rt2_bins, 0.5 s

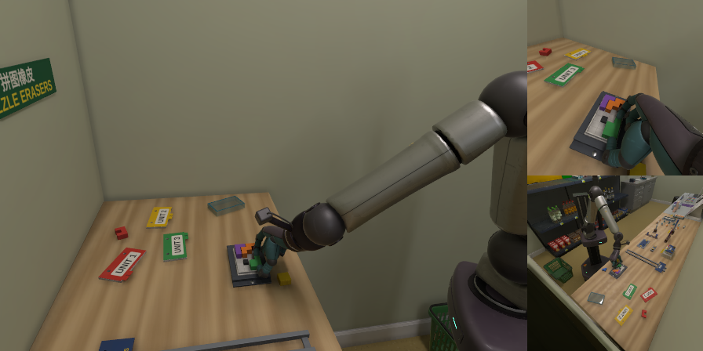R 584 144 15, 37 19 -91, 53 -85 4, 22, tips 18 22 106, 17 72 108, 6 45 63, -10 43 56, -22 42 51. Base. Camera 361 714 512, 32 -85 -41, -93 -37 4

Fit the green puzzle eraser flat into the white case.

0 128 128 128 128 128 128 168 126 122 128 127 133 128 128 127 135 128 126 134 128 126 133 128 128 128
